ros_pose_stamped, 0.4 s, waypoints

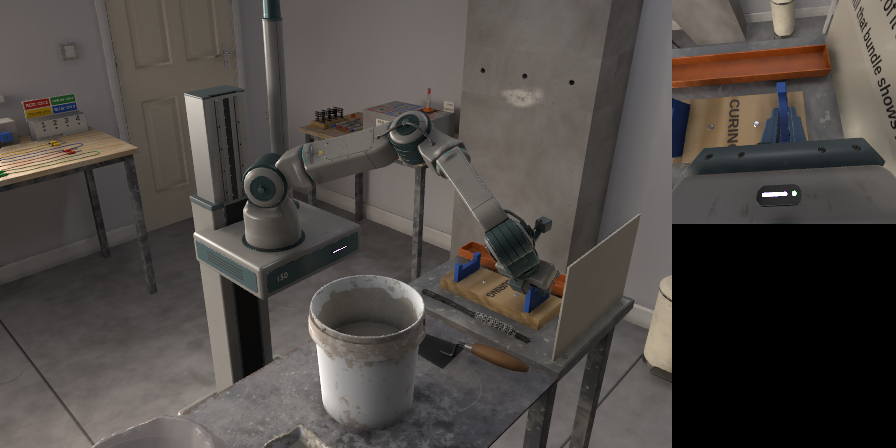R 689 218 914, 2 68 -74, 100 -1 1, 11. Base. Camera 1146 -819 1567, -65 63 -42, 70 71 -2
pose: {position: {x: 0.6891, y: 0.2178, z: 0.9144}, orientation: {x: -0.661, y: -0.657, z: -0.262, w: 0.251}}
gripper: {position: 0.0109}
base: {forward: 0.0000, left: 0.0000, turn_left: 0.000}

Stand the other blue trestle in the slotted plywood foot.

pose: {position: {x: 0.6892, y: 0.2170, z: 0.8966}, orientation: {x: -0.661, y: -0.657, z: -0.261, w: 0.251}}
gripper: {position: 0.0000}
